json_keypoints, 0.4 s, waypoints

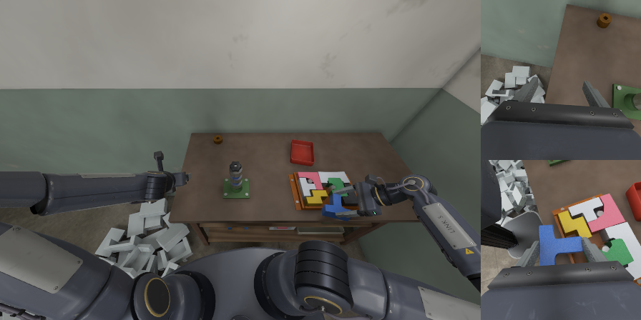R 265 -431 93, 26 57 -78, 91 -42 0, 84. L 472 178 117, 64 -3 -77, -5 -100 0, 90. Camera 47 -14 700, 63 -10 -77, -17 -99 0
{"right": {"points": [233.4, -499.5, 185.8, 218.1, -408.9, 92.8, 312.1, -452.6, 92.6]}, "left": {"points": [395.0, 182.2, 208.9, 469.2, 123.2, 117.1, 474.7, 233.0, 116.7]}}

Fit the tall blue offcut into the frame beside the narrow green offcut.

{"right": {"points": [232.4, -499.7, 173.5, 222.7, -410.7, 79.7, 310.8, -455.1, 80.3]}, "left": {"points": [395.1, 182.2, 208.9, 469.3, 123.1, 117.1, 474.7, 233.0, 116.7]}}
